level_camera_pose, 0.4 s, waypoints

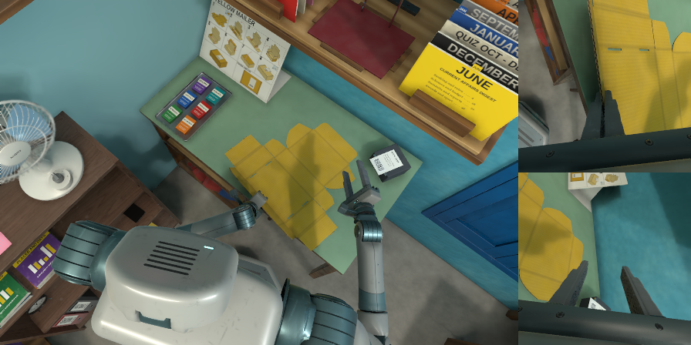R 340 1146 435, -1 35 94, 54 -79 30, 60. L 3 1348 389, 20 83 51, 66 -50 56, 3. Base. Camera 1369, 0 94 35, 100 0 0
R585786359499535594554421530060 L501837347520583551566450556003 B500500500

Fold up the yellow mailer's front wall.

R579790357483543589590470532060 L501837347520584551566450556000
